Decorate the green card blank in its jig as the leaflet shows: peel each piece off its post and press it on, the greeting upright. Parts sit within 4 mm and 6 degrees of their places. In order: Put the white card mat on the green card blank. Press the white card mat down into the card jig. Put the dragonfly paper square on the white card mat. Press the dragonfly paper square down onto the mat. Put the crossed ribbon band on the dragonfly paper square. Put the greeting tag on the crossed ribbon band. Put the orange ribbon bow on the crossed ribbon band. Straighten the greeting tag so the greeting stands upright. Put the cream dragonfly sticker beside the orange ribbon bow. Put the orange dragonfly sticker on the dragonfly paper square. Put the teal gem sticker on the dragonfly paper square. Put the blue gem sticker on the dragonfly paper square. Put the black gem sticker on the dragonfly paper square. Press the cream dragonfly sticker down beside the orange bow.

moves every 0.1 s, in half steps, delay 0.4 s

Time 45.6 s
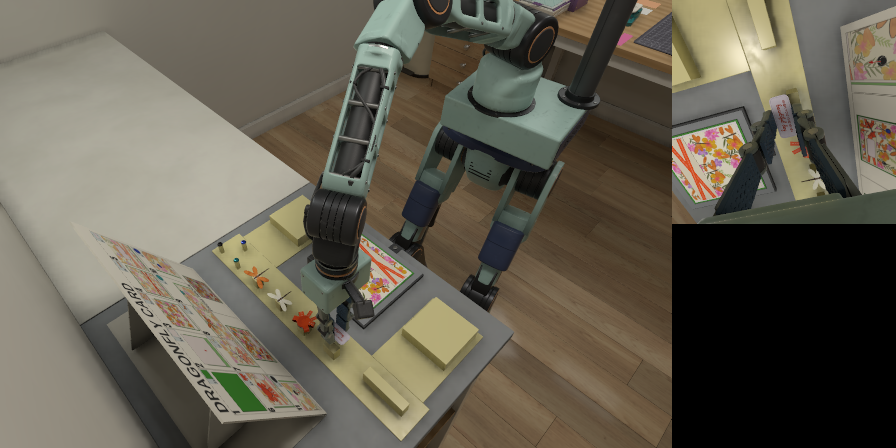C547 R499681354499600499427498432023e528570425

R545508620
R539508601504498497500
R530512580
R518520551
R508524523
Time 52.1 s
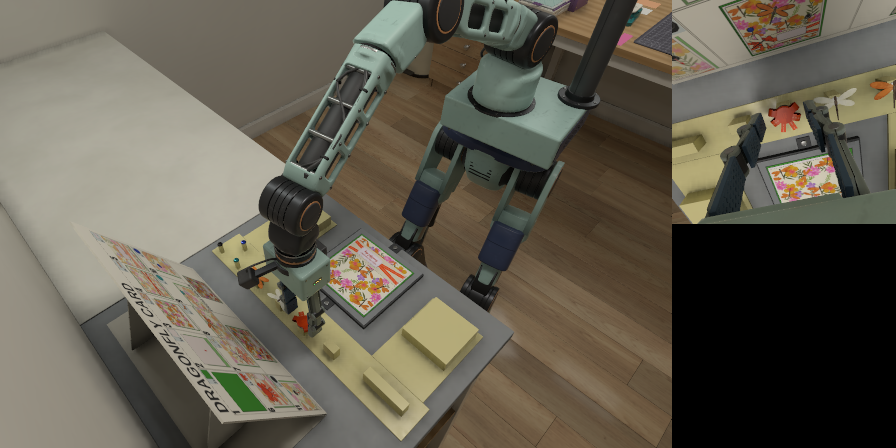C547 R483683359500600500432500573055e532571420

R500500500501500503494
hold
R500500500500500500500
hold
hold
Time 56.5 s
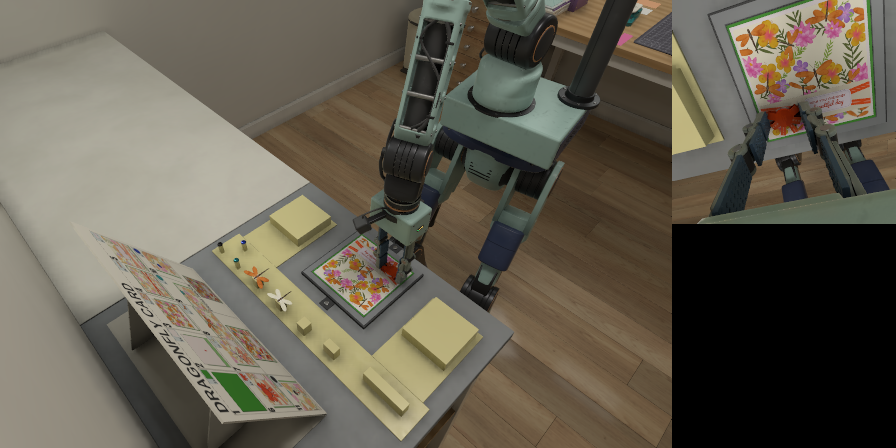C547 R528688391499600499431500573042e549542430

R500504500
R500506500
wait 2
R500504500
R500502500500500500510
R500500500500500500508
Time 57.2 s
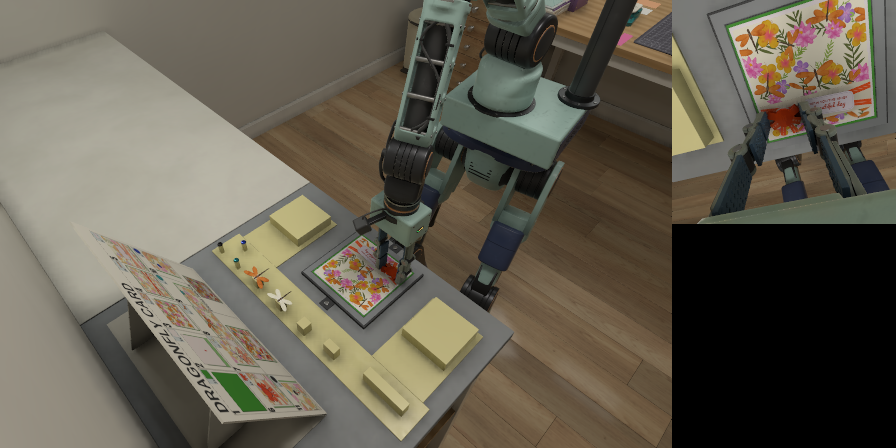C547 R527689391499600499431500573042e549542430

hold
hold
R500498500
R500488500
R495478497500498500500
R467466489500482500500
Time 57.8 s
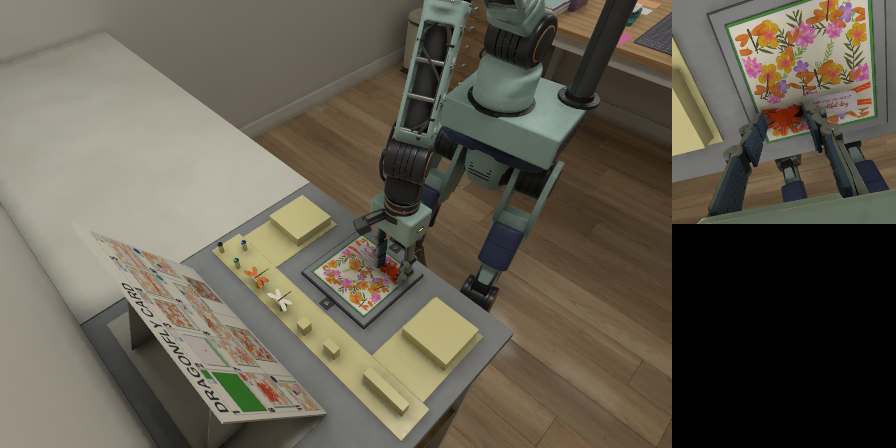C547 R527689391499600500431500573050e549542430

R436462479500462500500
R415474472501440498500
R408490469501424498500
R405500469500418500500
R405500469499416502500
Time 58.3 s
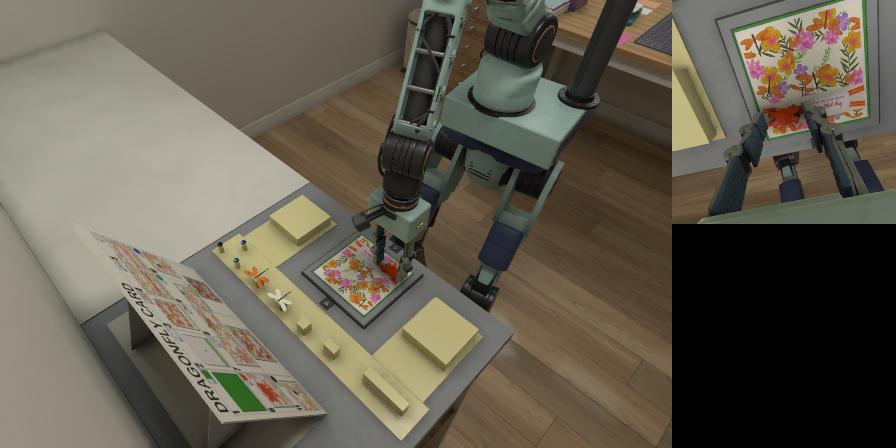C547 R523683390499600499425500566050e547541434

R405498469499416502500
R406498468499418502500
R406500468499418502500
R411500470499422502500
R426500476499434502500
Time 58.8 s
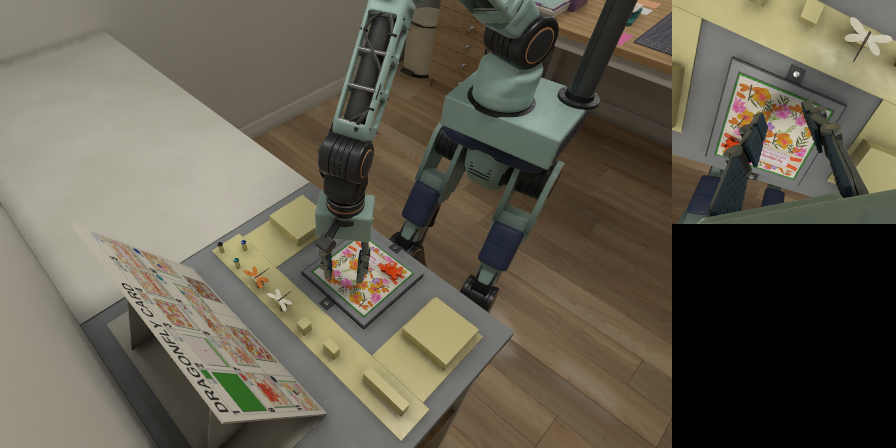C547 R498681382500600500400500500050e530554439

R446500482499452502500
R474500488499476502500
R491500495499492502500
hold
hold
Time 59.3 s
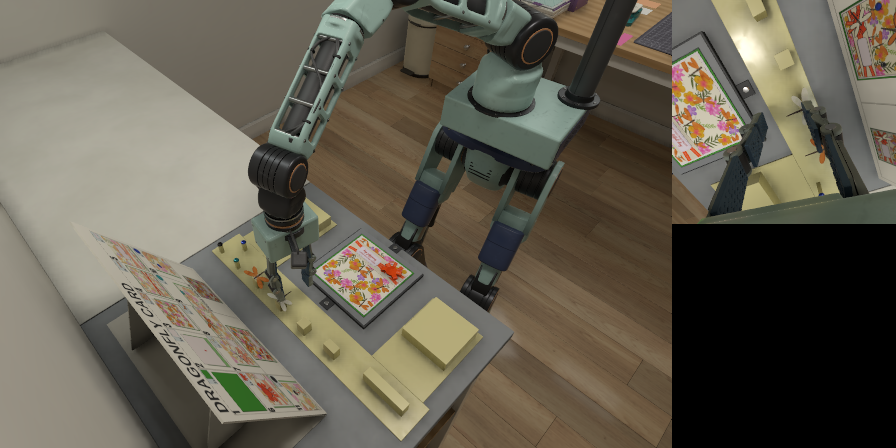C547 R476680375500600500420500440050e520568439

R517500516500520500460
R532502533500542500460e508460523
R546502550499560502460
R555504559500574500460
R562506563501580498500
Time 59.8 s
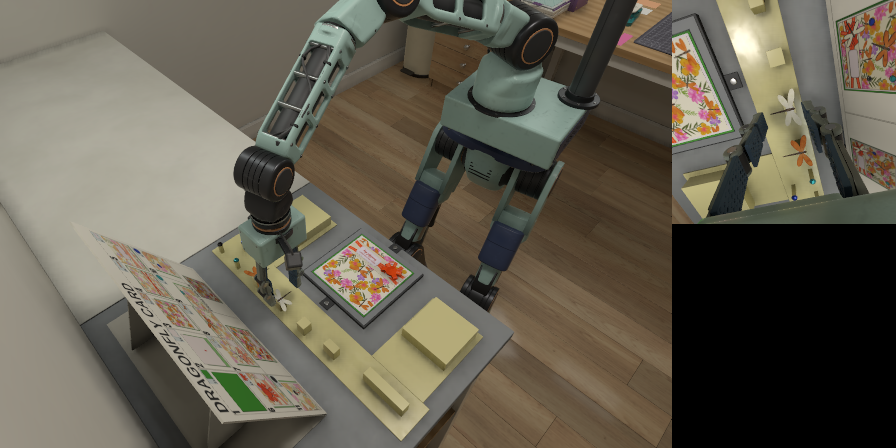C547 R473680374500600499427499432050e519572438

R562506563501580498500
R561506565501580498500
R561504565498580499500
R562504563498580499500
R558506561501576498500
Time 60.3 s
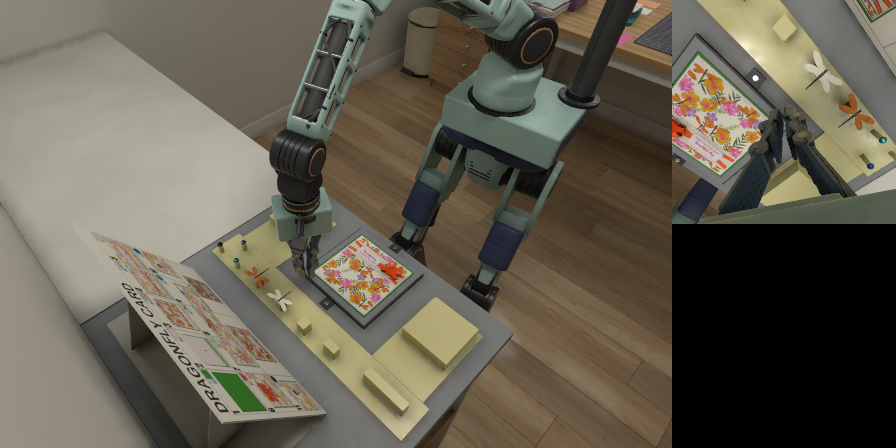C547 R486681387499600499402499482000e525557444

R549510552502564496500
R538516539501548498500
R525522525501530498500
R513522514501512498500
R506516506
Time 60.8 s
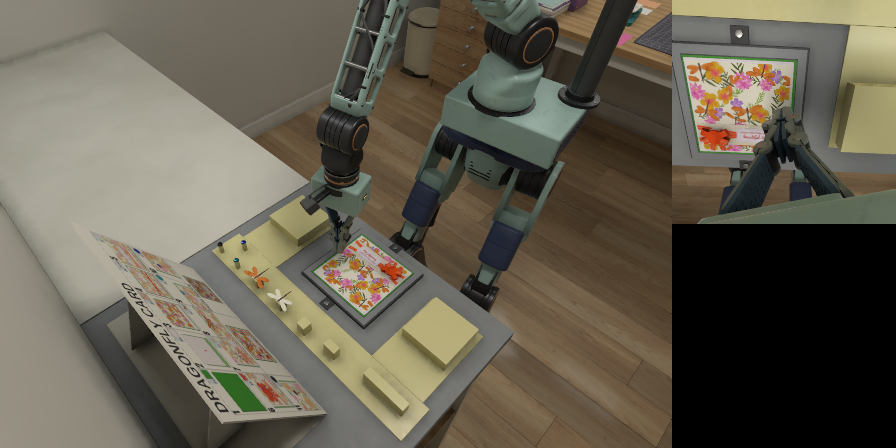C547 R502683404499600498416500554000e537543445

hold
hold
hold
R500506500
R502510501502500501500
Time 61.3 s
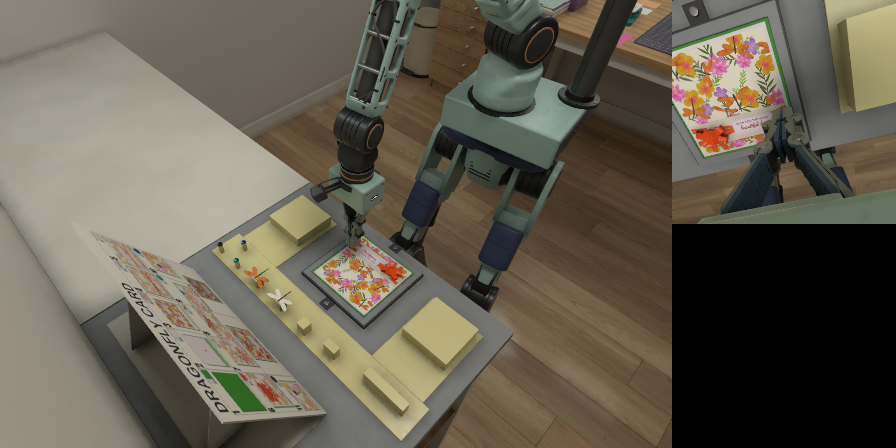C547 R509688410499600499432501573000e539542444

R503510499
R504506497
R505502496
R505500496
R507500495
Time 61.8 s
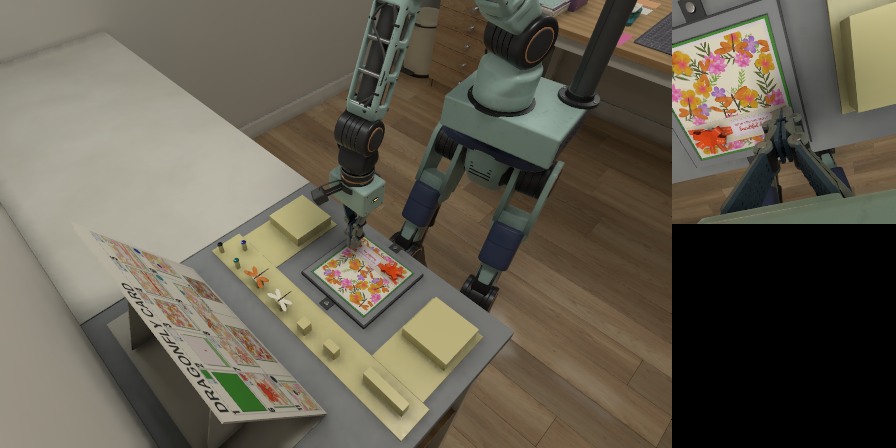C547 R509689410499600500431500573000e539542443

R506500497
R504500497
hold
hold
hold
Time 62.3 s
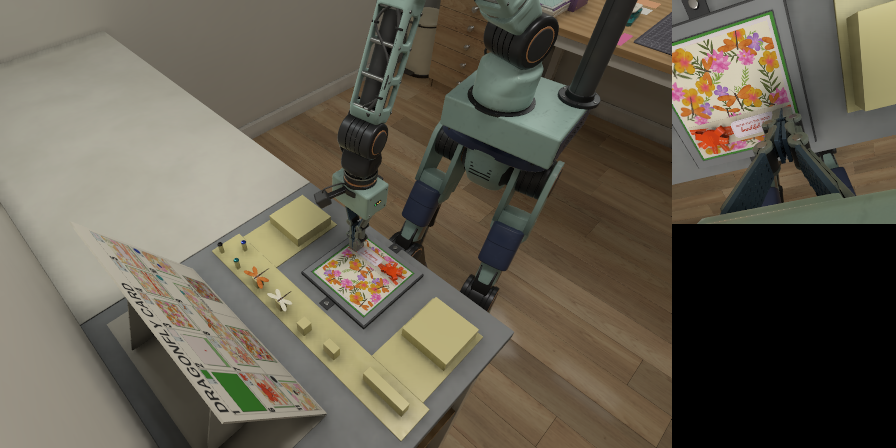C547 R510690409499600500431500573000e539543441

R500494500
R499490497
R502492479
R507496458
R510498448
R508500452
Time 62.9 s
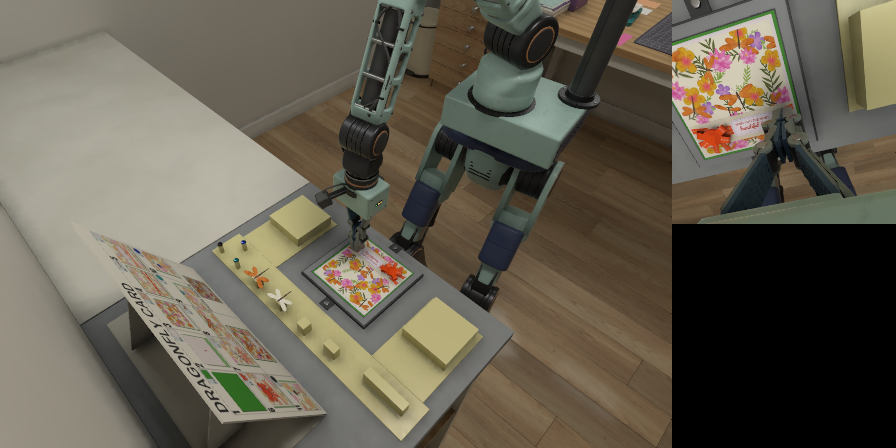C547 R511689409499600500431500573000e540542441

R507506465
R505510482
R502508492
R501504498
R504502505
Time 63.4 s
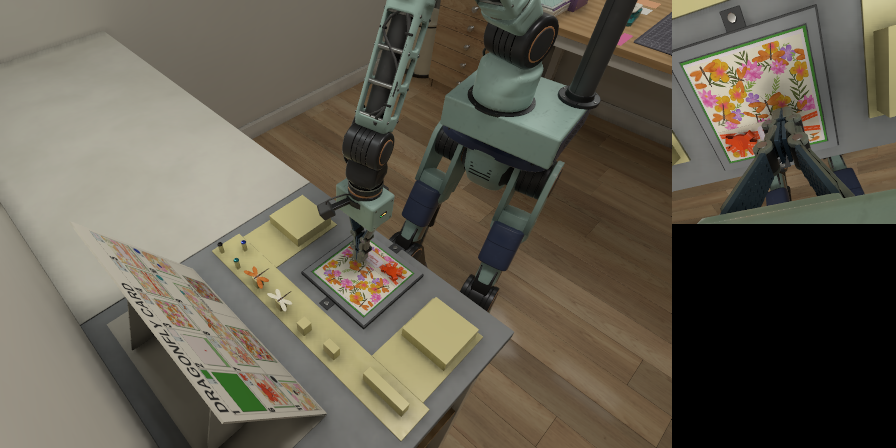C547 R512688399499600500431499573000e541544436

R507502508
R504500505
hold
hold
hold
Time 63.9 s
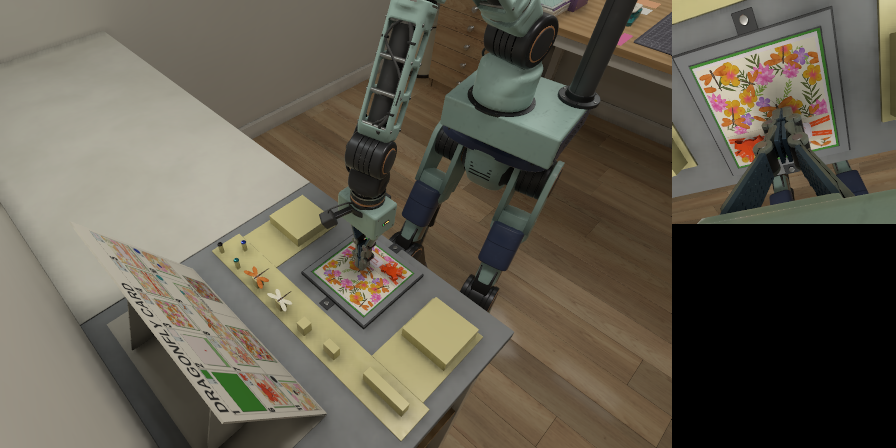C547 R513690397499600500431500573000e541545434

R498494499
R502490501
R516490517
R529496531
R520504522
R507508508
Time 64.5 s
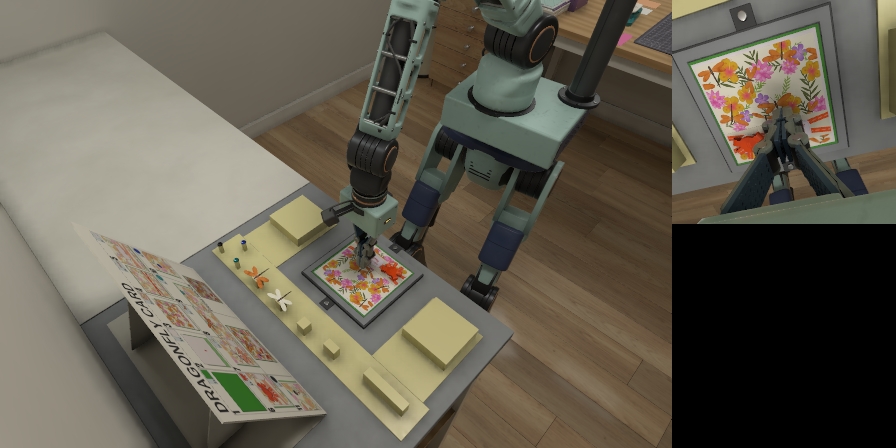C547 R513689397499600500431500573000e542545435

R500512500
R500510500
R500508500
hold
hold
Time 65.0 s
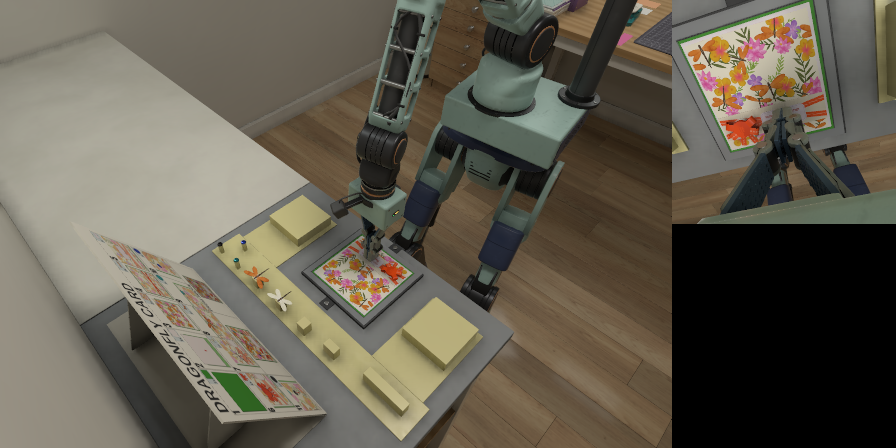C547 R518689402499600500431500573000e543542436

R500498500
R497490496
R483490482
R468496467
R478508474
R491512491
R504508502
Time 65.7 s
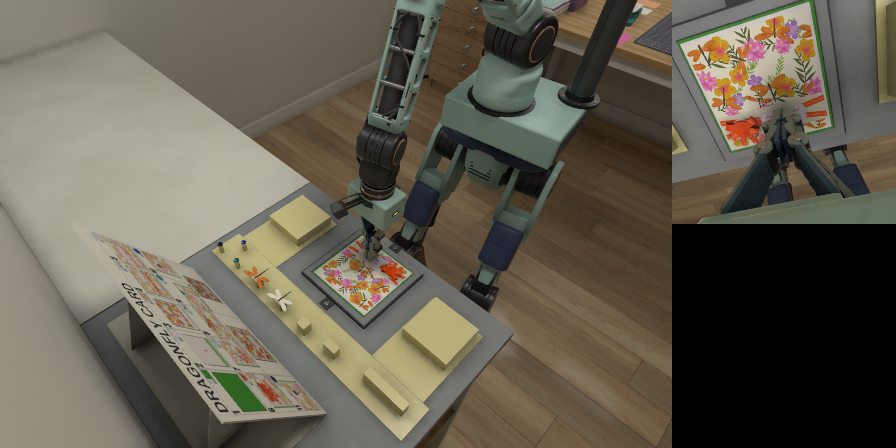C547 R517689401499600500431500573000e544542436

R504502505
hold
R502500501
hold
hold
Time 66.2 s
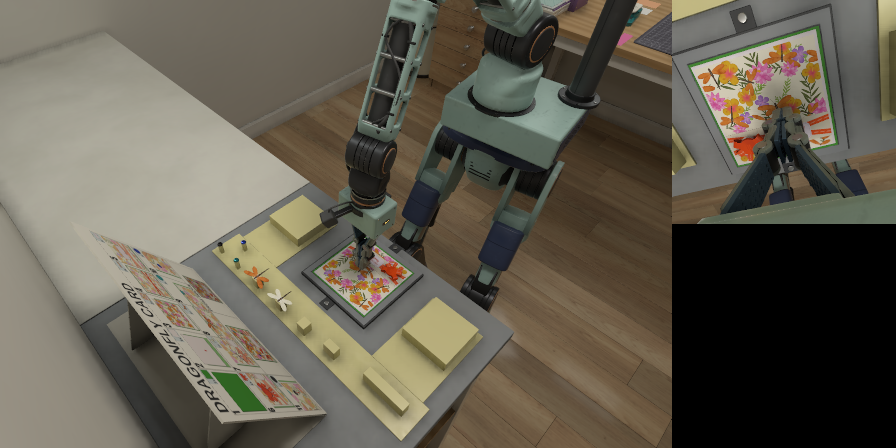C547 R513690397499600500431500573000e542545434

hold
R501500503
hold
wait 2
R501494498
R502490501
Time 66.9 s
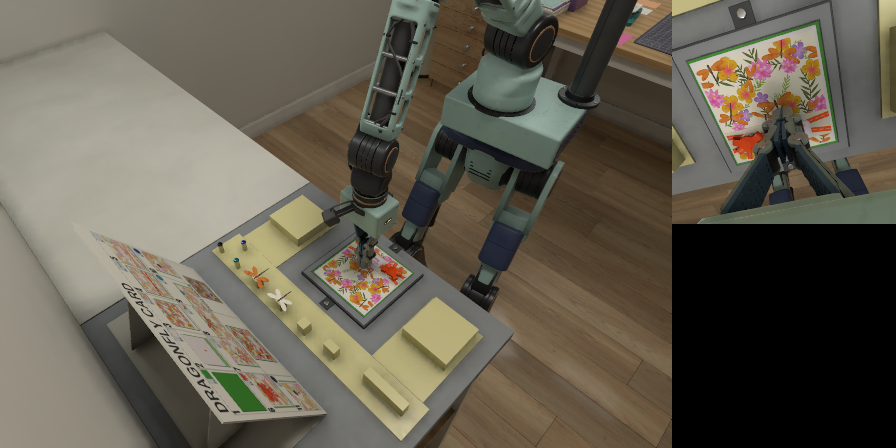C547 R514690398499600500431500573000e542545434

R514490517
R527496530
R522504523
R508508507
R500512500
R500512500
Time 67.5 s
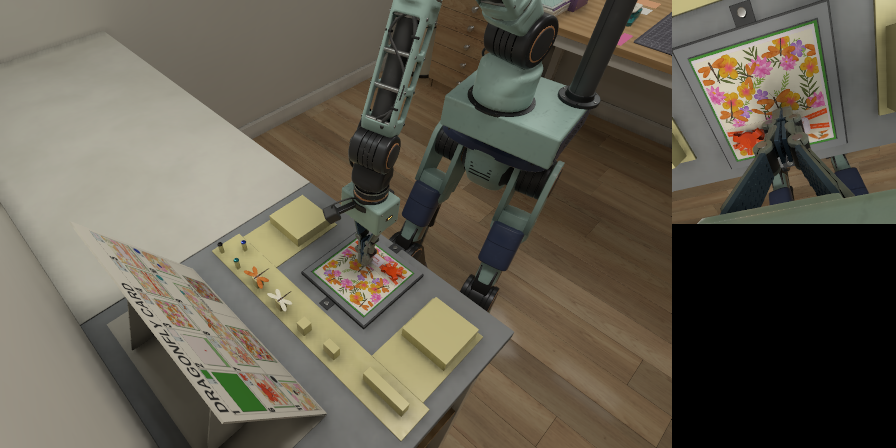C547 R516688400499600500431500573000e544542436

R499508502
hold
hold
hold
hold
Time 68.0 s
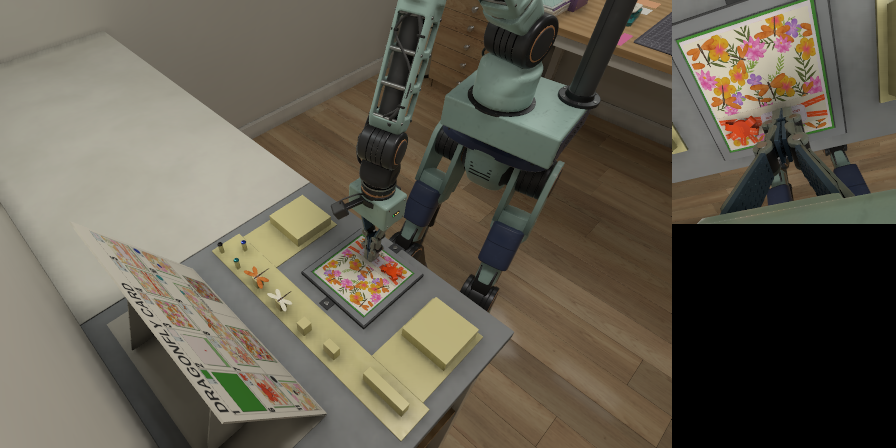C547 R518689402499600500431500573000e544542436

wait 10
R499500502
R496492498
R483490482
R471494466e482514499
R479506475e481516497
R492512493e490510497
R503508504e499504497
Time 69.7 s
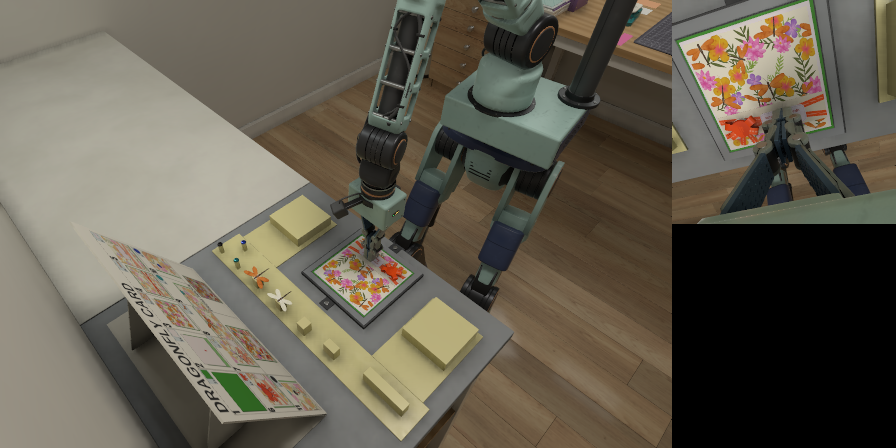C547 R517688401499600500431500573000e544542436

R504504505e502498501
Re502498501
hold
hold
hold
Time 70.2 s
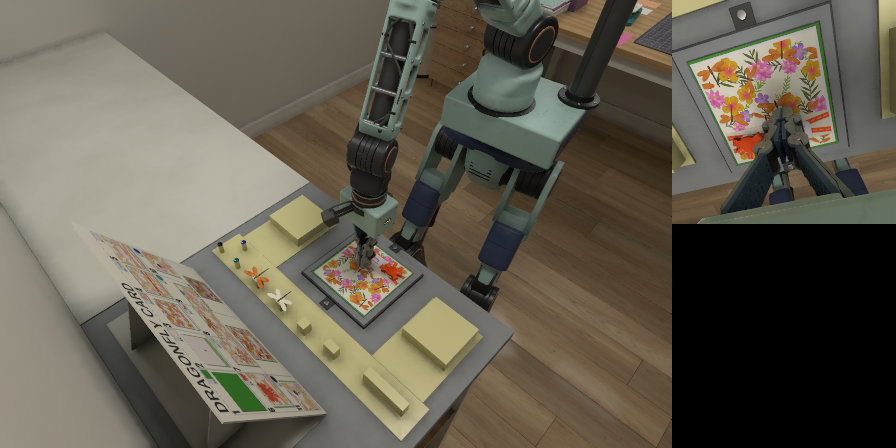C547 R514690397499600500431500573000e541545435

R500494500
R506490506
R534490534
R560498562
R547504548
R517508518
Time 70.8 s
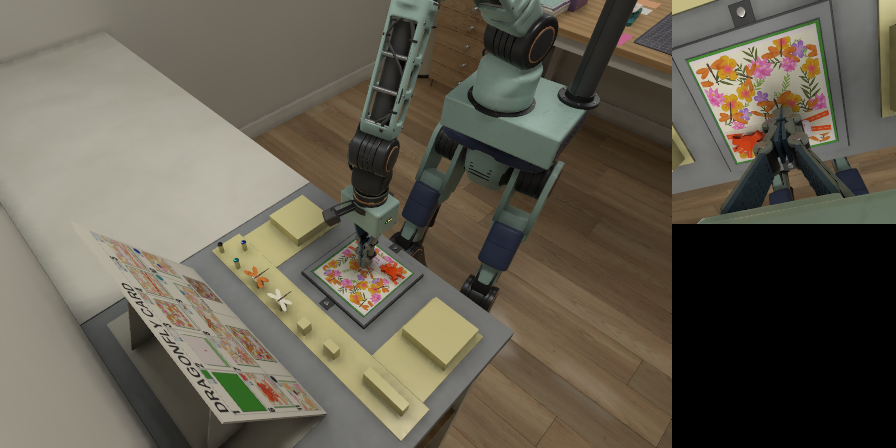C547 R514689398499600500431500573000e541544436

R500510500
R496506498
R496502495
R494500494
hold
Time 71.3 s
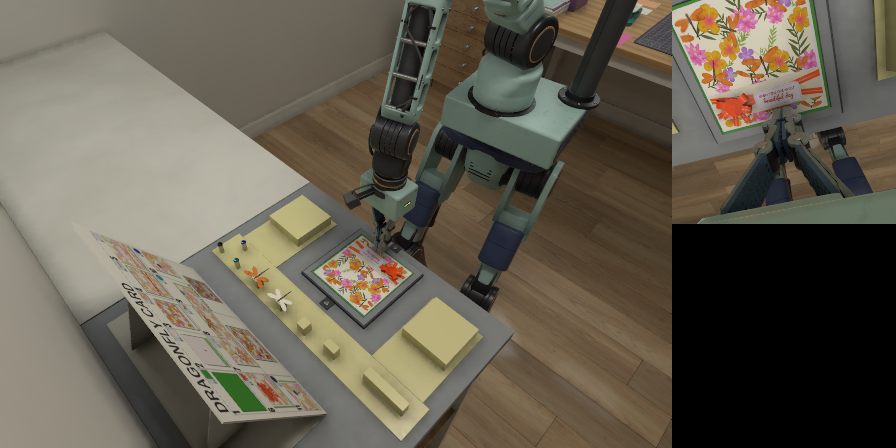C547 R523689407499600499431500573000e545540438

hold
hold
hold
R500494500
R498490499
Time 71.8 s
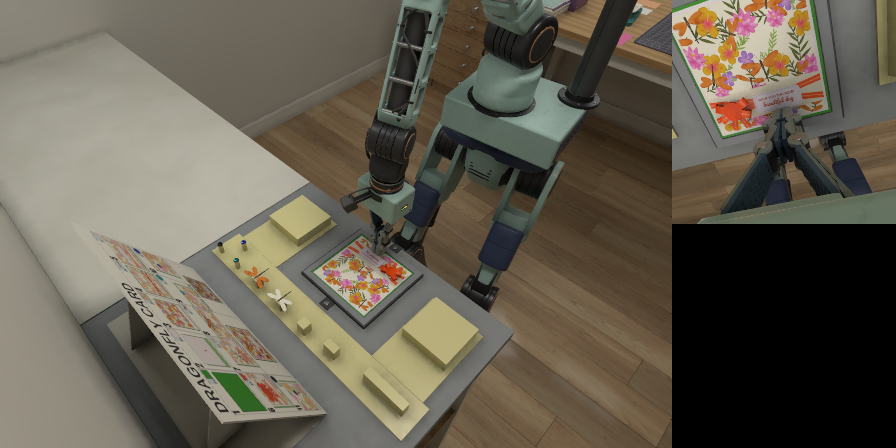C547 R522690406499600500431500573000e545541437

R483490484
R470496468
R475504475
R490510493
R498510499
R501510498
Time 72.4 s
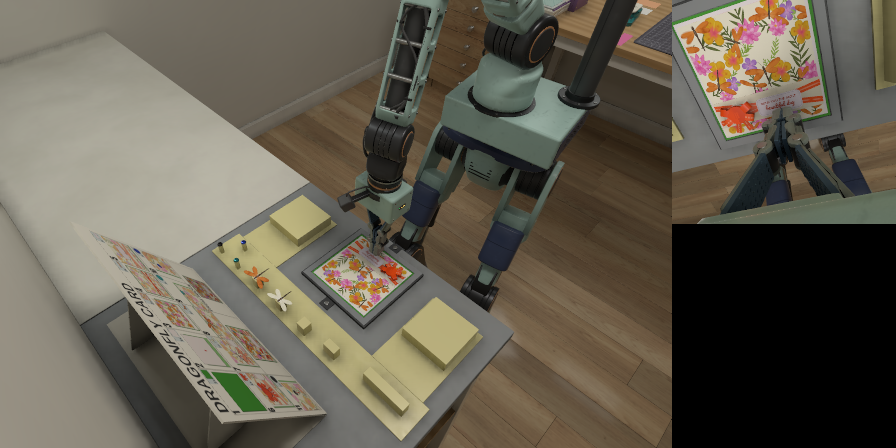C547 R520688404499600500431500573000e545540438

R501508498
hold
hold
hold
hold
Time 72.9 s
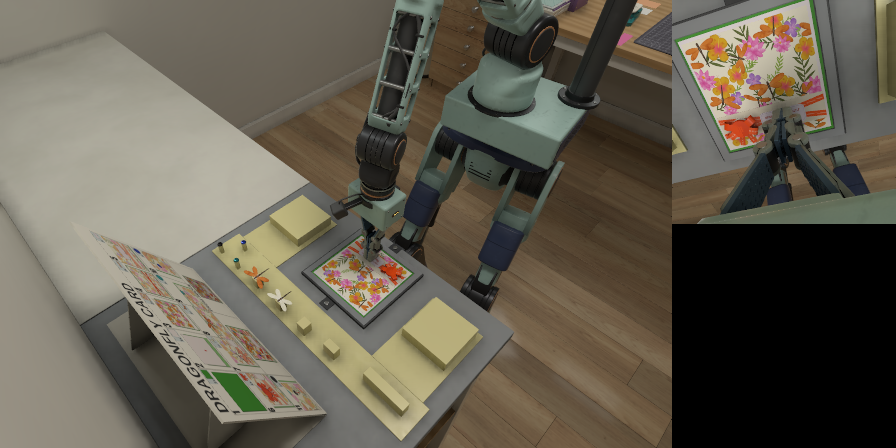C547 R518689402499600500431499573000e543543436

R501504498
R501498498
R499494497
R496490495
R482494483
R470500472
R477506479
R493508492
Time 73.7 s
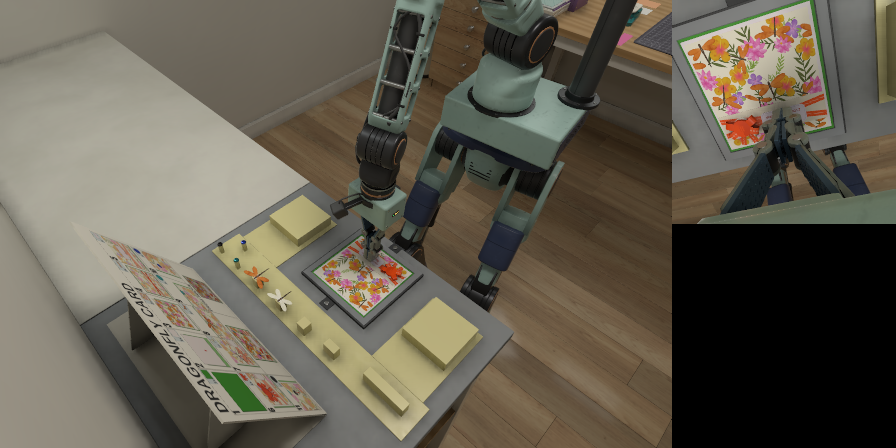C547 R518689401499600500431500573000e543542437

R502508501
hold
hold
hold
R502500501
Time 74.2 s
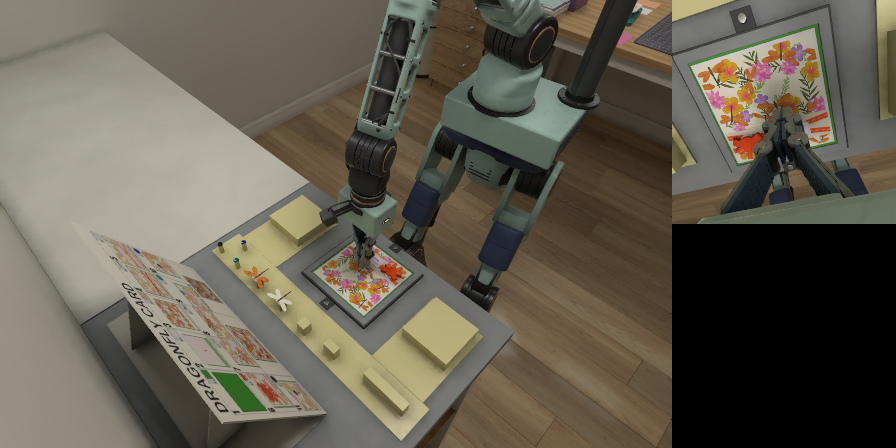C547 R513689397499600500431500573000e541545435

R503500504
R503500504
hold
hold
hold
R500494500
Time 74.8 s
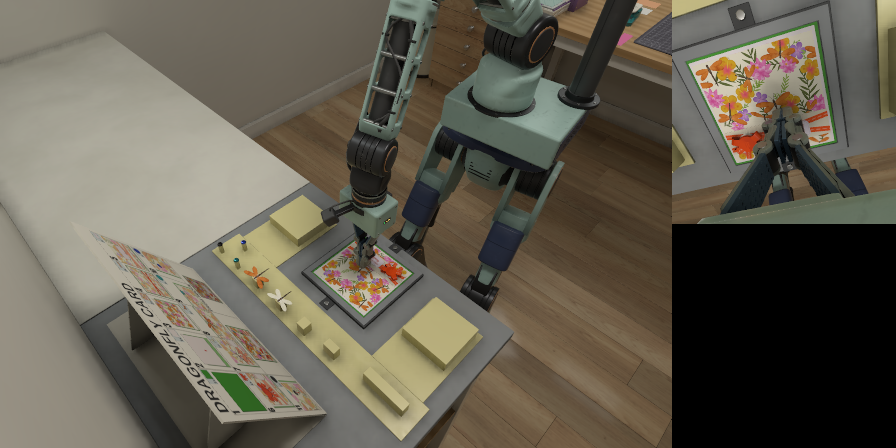C547 R514690398499600500431500573000e541545435

R502490501
R514492517
R526498532
R521504525
R507508508
R500508500
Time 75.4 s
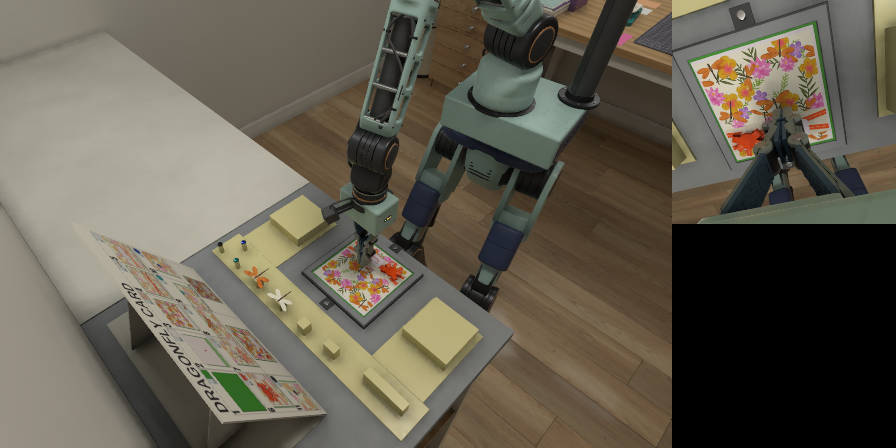C547 R514688398499600500431500573000e542544436

R500506500
R497502505
R491502509
R485502515
R482502517
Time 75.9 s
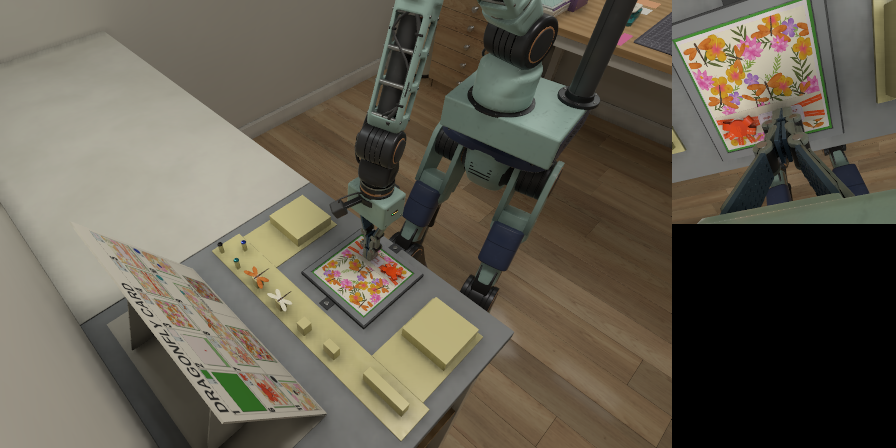C547 R517689402499600500431500573000e543542437

R479502518
R479502518
R483502516
R487502511
R494496506
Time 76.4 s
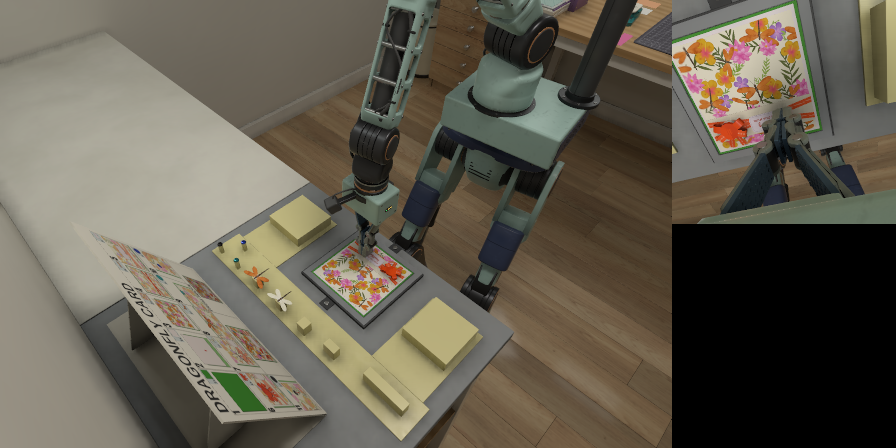C547 R514689405499600500431500573000e541542439

R493492508
R471492528
R453498550
R462500541
R488500514
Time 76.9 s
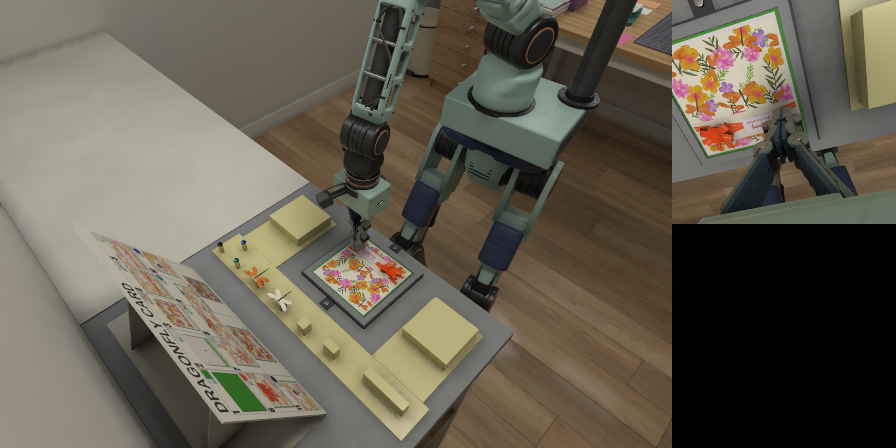C547 R511689409499600500431500573000e540542442

hold
hold
R514504487
R527508476
R526508478
